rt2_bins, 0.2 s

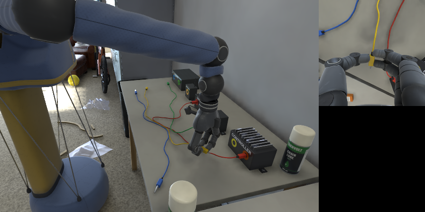R 788 -581 66, 0 0 -100, 74 67 0, 5, tips 0 -15 158, 15 11 159, -15 14 159. Base. Camera 583 -1172 571, 7 88 -47, 100 -7 1

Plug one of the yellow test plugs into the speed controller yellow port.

0 140 136 128 127 127 171 255 128 128 128 128 128 128 128 128 128 128 128 128
